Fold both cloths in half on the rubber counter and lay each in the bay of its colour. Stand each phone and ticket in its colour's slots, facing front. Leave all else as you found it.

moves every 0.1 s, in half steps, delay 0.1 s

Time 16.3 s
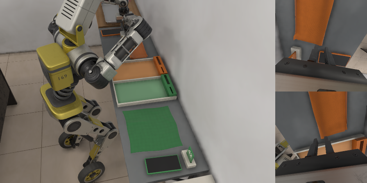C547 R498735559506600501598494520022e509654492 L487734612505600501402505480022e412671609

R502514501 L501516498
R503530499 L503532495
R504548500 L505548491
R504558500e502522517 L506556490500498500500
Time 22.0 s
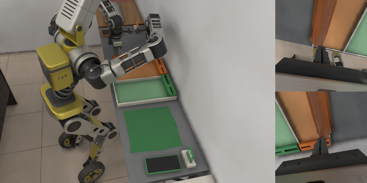C547 R528725540500600500477500597002e528662468 L478725529500600501523501403002e435639577

R514560439 L513562441
R514562443 L513562445
R514556448 L512556447
R512546451 L512548451
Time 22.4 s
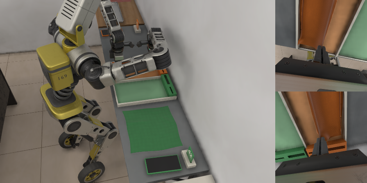C547 R531738527500600500478500597002e532668456 L481739515500600501523501403002e448643565

R508532463 L509534464
R506522478500500500514 L507522476498500499514
R504510489 L503510488
R501502494 L501502494
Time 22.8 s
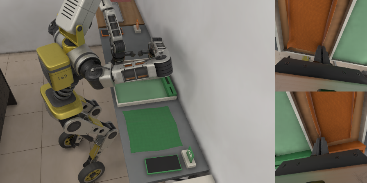C547 R533746519500600500478500598016e534671449 L483746507500600500523500403014e455647557

R500498496 L503498495
R500498496
R501500494 L502500497
R501498494 L503496495
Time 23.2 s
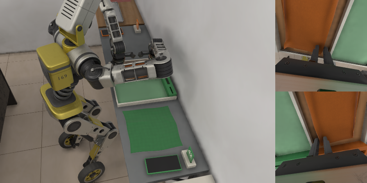C547 R533746518500600500478500597016e534671448 L483747506500600500523500403016e456647556

R502484492e496486491 L503484490
R502466489 L502466489
R500442496 L499442497
R497424510 L498426508
